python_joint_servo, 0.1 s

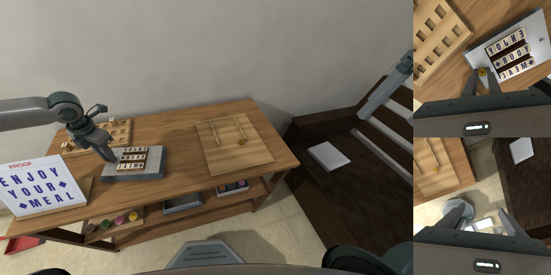R joints 123 81 -89 120 -67 116 -119, 389 -471 333, 0 0 -100, -29 -96 0, 100. L joints 100 64 -115 119 87 -74 -146, 499 363 57, 0 0 -100, -36 -93 0, 25. Torso joints 668. Base. Camera 131 -6 589, 65 -4 -76, -6 -100 0
right.servo_j([2.141, 1.417, -1.552, 2.099, -1.172, 2.017, -2.073])
right.gripper.move(0.100)
left.servo_j([1.753, 1.114, -2.000, 2.085, 1.510, -1.299, -2.547])
left.gripper.move(0.025)
torso.move(0.668)
base.move(0.000, 0.000, 0.000)

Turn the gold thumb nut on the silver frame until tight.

right.servo_j([2.141, 1.418, -1.553, 2.100, -1.173, 2.017, -2.073])
left.servo_j([1.762, 1.110, -2.011, 2.081, 1.514, -1.295, -2.785])
left.gripper.move(0.040)
